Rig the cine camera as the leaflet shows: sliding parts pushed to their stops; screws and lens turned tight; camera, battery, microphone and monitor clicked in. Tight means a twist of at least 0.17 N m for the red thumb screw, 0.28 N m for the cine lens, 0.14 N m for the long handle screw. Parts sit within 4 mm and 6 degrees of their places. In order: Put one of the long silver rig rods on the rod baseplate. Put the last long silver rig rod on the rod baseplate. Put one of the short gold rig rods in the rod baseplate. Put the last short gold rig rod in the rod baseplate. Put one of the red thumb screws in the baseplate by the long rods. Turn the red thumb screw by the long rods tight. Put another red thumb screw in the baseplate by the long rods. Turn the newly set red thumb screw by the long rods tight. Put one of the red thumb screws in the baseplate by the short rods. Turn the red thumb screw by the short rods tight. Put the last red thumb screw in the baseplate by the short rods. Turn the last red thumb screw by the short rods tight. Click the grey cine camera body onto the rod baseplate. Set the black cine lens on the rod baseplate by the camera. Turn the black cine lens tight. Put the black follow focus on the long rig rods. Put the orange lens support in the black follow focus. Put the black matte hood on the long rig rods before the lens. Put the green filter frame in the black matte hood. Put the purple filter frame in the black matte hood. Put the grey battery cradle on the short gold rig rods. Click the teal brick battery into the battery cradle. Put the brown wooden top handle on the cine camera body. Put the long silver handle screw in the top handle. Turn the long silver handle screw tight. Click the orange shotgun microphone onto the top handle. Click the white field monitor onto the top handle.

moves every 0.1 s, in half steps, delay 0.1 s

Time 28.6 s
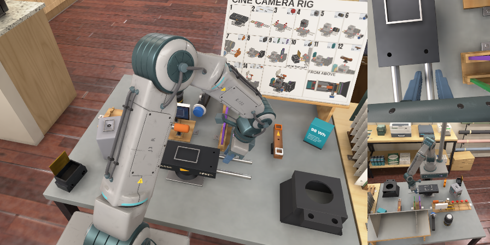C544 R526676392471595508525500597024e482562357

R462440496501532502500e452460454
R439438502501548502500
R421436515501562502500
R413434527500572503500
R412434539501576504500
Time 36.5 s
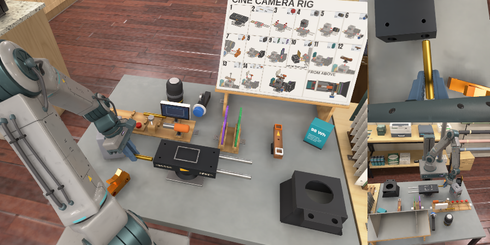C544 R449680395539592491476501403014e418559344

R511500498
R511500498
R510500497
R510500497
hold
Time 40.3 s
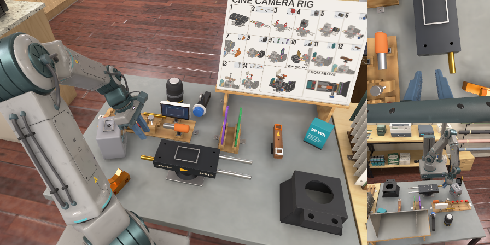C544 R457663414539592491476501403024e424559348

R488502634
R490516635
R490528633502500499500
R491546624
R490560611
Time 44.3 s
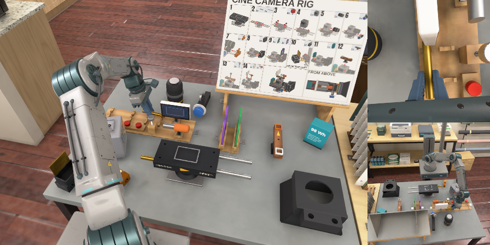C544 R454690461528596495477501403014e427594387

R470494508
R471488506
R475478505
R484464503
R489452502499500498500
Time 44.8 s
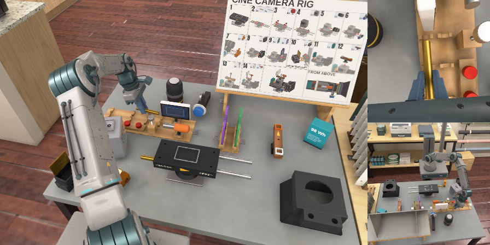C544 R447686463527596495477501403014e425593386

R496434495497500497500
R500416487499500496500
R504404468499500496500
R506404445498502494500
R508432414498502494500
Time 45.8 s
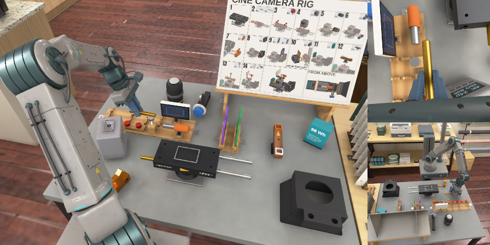C544 R450668429536593492477501403014e421566359

R507562407
R504552422499500496500
R503534445
R501520465499500498500
R501508483
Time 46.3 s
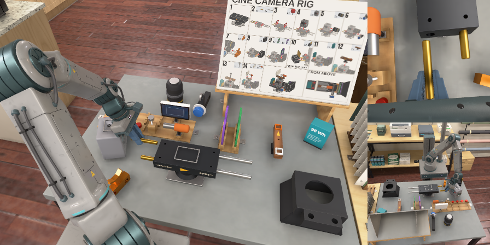C544 R451679411539592491477501403014e418564353

R500504494
hold
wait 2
R506500498
R512500495
R516498494
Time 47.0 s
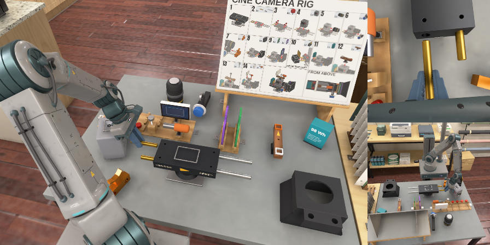C544 R452680410539592491477501403014e418564353

R516498497500502500500
R511500498
R511500498
R509500498
R509500498
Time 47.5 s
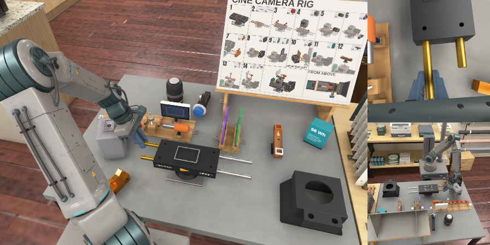C544 R455680409539591491476501403014e419564353

hold
hold
hold
R506500498
R515500495
R523500493
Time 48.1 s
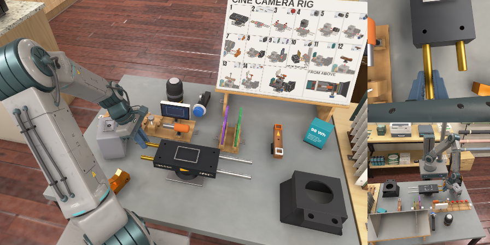C544 R456680409539591491476501403014e420563353

R529500494
R532500491
R532500491
R528500492
R523500493
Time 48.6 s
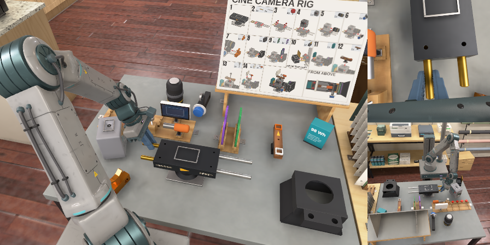C544 R464680407539592491476501403014e423562354

R517500496
R513500497
hold
hold
R504500499499500498510
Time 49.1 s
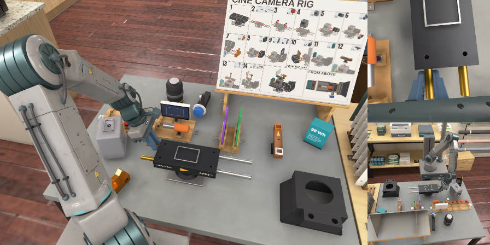C544 R466680407539592491476501403014e424562354

R502500499
hold
hold
hold
hold
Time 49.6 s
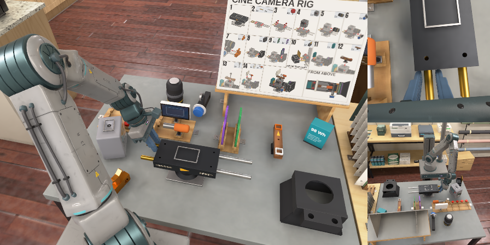C544 R466680407539591490476500403024e424562354

hold
R491486502
R487472506501498502500
R482458518501492502500
R479456534501484504500
R477460562499468508500
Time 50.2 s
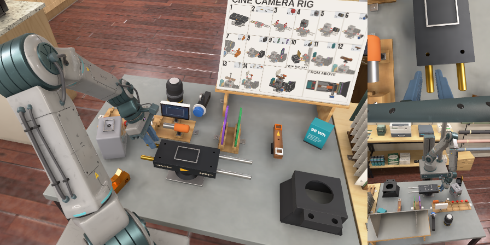C544 R463674409539592492480501402024e425559350

R476468586500452513500
R475474603499438517500
R469480605498430520506
R465486601496424520500
R464492594493422519506
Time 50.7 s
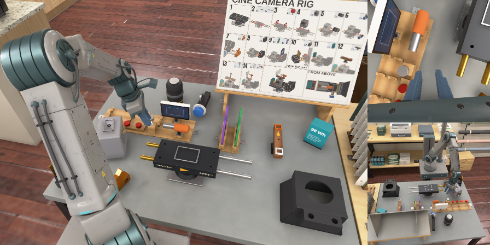C544 R456667431527596507527500404030e434560356

R461502584492422518500
R461514571489424518500
R461532549486424515500
R465550527485426513500
R473562499486434512500
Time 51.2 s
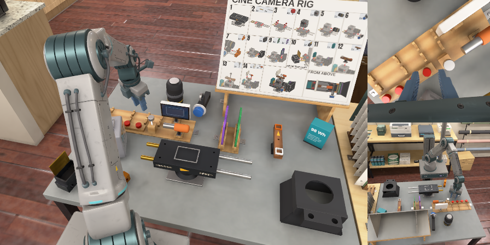C544 R447670449507599508581499442034e444567369

R482564479488446508500
R491554471491460505500
R496538477494474502500
R500520487
hold
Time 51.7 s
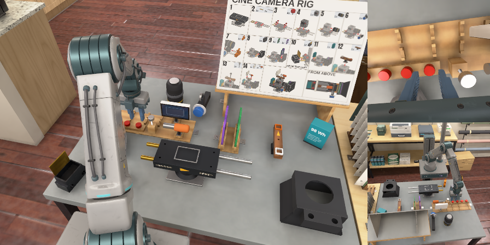C544 R443683445500600501597500476034e448571374

R500500497500500500500
hold
R500500500
hold
hold
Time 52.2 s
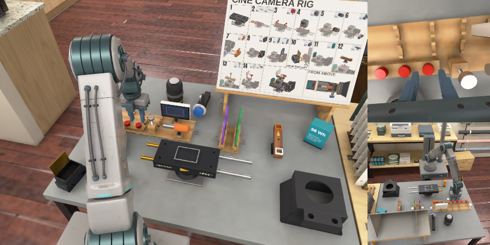C544 R443684444500600500597500476034e447571374

R499508498
R499516498
R500526500
R500532500
R500530500
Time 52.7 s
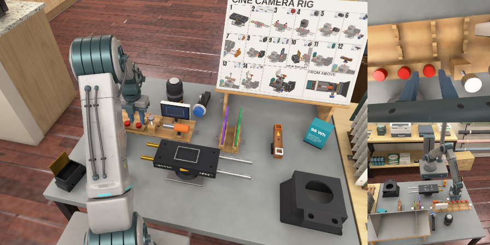C544 R443687444500600500597500476034e447573376

R500522500
hold
hold
hold
R502500499500500500466
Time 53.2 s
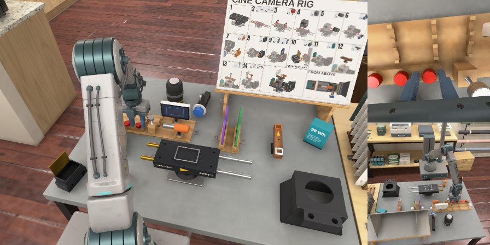C544 R443691444500600500597500476034e447574377

hold
hold
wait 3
R500488500
R500472500500498500500
R500452494500494500500
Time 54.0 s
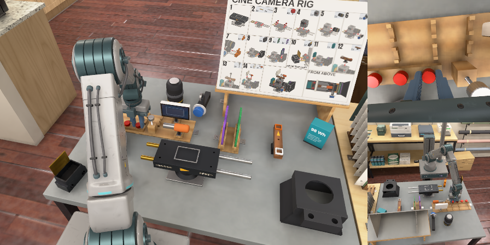C544 R443690444500600500597500476024e447573376

R500440484500488500500
R505424469498476501500
R511414454498466501500
R522410436500454500500
R531414423500446500500
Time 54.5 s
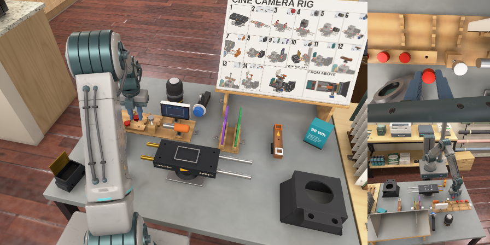C544 R444672437500600500600500495024e451561362

R547428410499438498500
R560442404499432498500
R571460402497428500500
R578474401497426500500
R584488404497426500500
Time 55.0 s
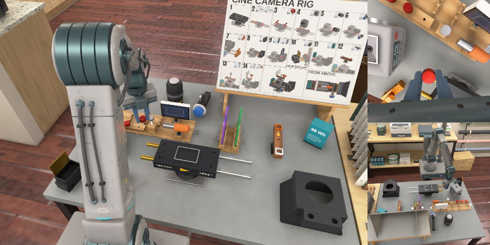C544 R458657414500600501587500550024e459549338

R586498407500426500500
R590508412500424500500
R596516415500424500500
R600522422499424498500
R602526428499424498500
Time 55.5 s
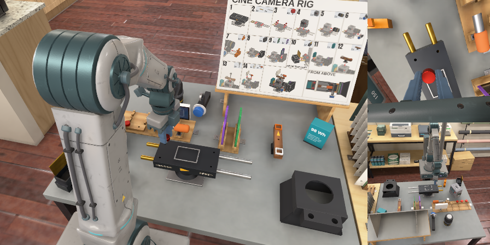C544 R481658392499600501539500592024e462545324

R601530437499426498500
R600532448500430500500
R590528467500440500500
R578522486500452497500
R554514498500468497500
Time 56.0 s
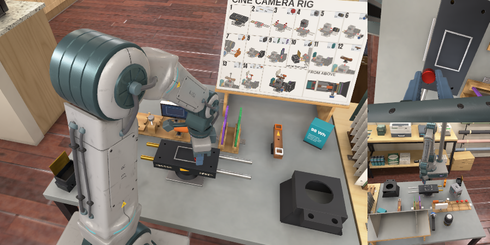C544 R506665379499600500481500598024e469547327

R534508505499482498500
R515502505500492500500
R505500503
hold
hold
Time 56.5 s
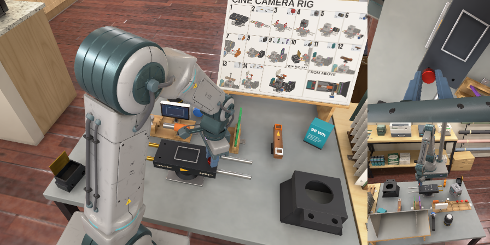C544 R512667380500600500469500595024e472548329

R501500502
hold
R500500500
R499502498
R500508500
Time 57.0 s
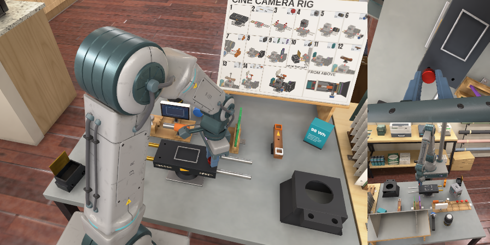C544 R512667380500600500470500595024e472548329

R500512500
R500514500
R500514500
R500512500
R498510501
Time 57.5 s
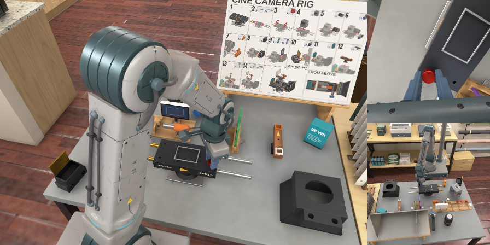C544 R512670380500600500470500595024e473548331

R498508501
hold
hold
hold
hold
R500502500500524500500
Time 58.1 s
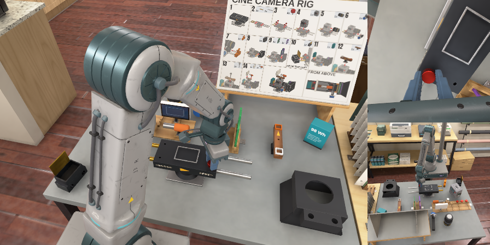C544 R512671380500600500470500595024e474549332

R500502500500552500500
R500502500500584500500
R499502498500606500500
R497502500500618500500
R497502500500620500500
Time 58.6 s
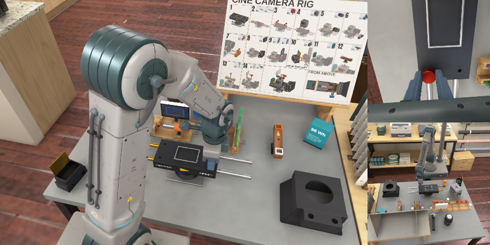C544 R512671380500600500540500592024e472549333

R497502500500620500500
R497502500500620500500
R497502500500620500500e485500513
R497502500500620500500
R497502500500622500500
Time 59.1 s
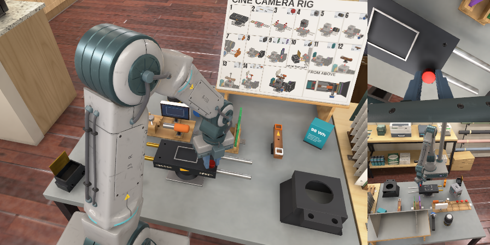C544 R512671380500600500599500512024e469549335

R497502500500620500500
R497502500500620500500
R497502500500620500500
R497502500500620500500
R497502500500620500500
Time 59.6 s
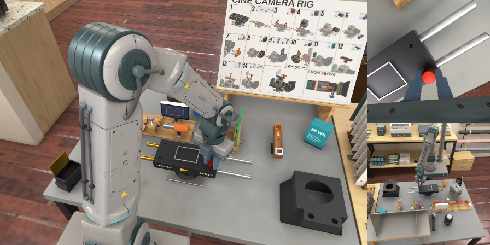C544 R512671380500600500561500421024e466549338

R497502500500620500500e480504520
R497502500500620500500
R497502500500618500500
R497502500500620500500
R499502498500620500500
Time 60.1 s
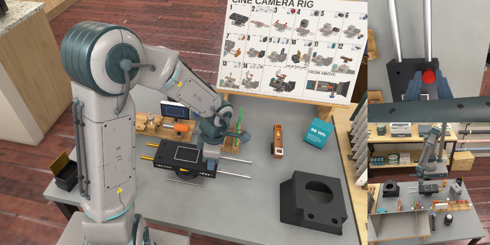C544 R512671380501600500463500407024e461550342

R499502498500620500500
R499504498500620500500
R499504498500620500500e468516533
R499504498500620500500
R499504498500616500500
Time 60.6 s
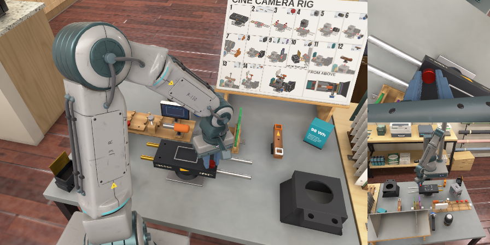C544 R512671380501600500401501485024e454553349

R499504498498598501500
R499504498498576501500
R499504498500544500500
hold
hold
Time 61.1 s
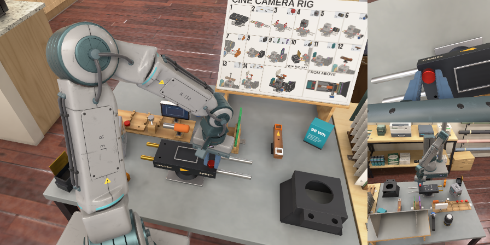C544 R512671380501600500408501540024e449556354

hold
R499504498498500501510
hold
hold
hold
R500498500500484500500
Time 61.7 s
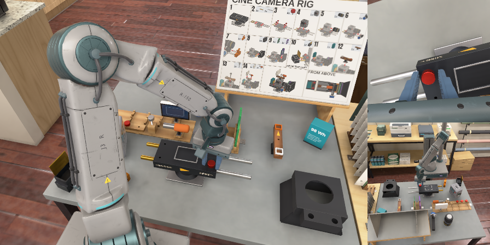C544 R512671380500600500408500540034e449556354

R500498500502458499500
R500500500503426500500
R500500497501400502500
R502500499500382500500
R500498500500376500500
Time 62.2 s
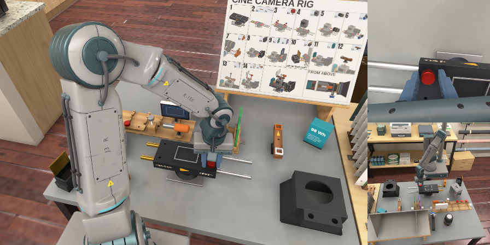C544 R512671380500600500401500485034e456553348

R500498500500374500500
R498498501500374500500
R500500503502374499500
R500500500502374499500
R502500499500374500500
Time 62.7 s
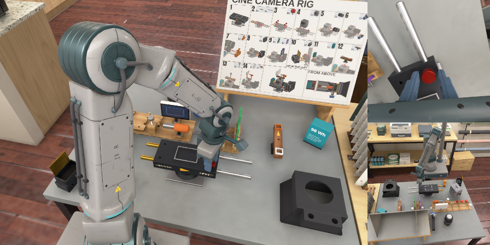C544 R512671380501600500468501405034e462550341

R500500500500374500500
R498500501500374500500
R500500500500374500500
R502498499500374500500
R502498499500374500500
